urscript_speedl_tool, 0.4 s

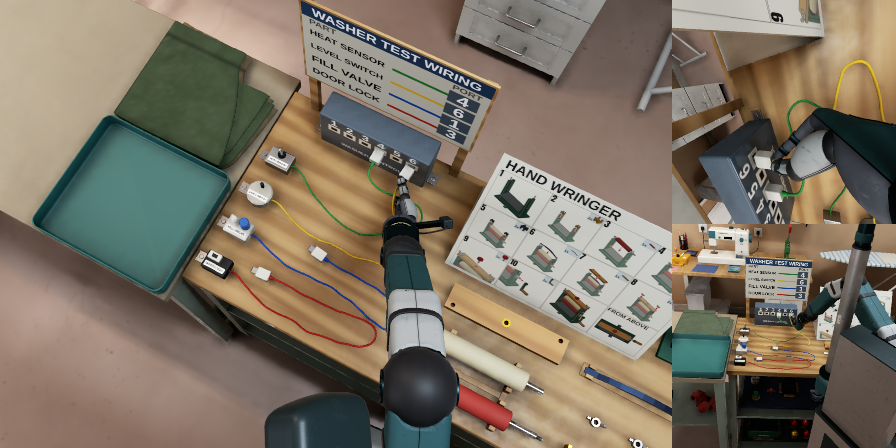R 130 1251 486, -4 15 99, 11 98 -14, 0, tips 13 37 125, 16 53 126, 6 44 68. Base. Camera 1337, 0 95 31, 100 0 0

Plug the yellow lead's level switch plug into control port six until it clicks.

speedl(in_tool([0.009, -0.006, 0.015, 0.01, 0.01, 0.01]), a=5)
rq_move(255)
set_thumb([-0.001, 0.008, -0.003])
set_index([0.000, -0.008, -0.003])
set_middle([0.000, 0.000, -0.007])
set_base([0.000, 0.000, 0.000])
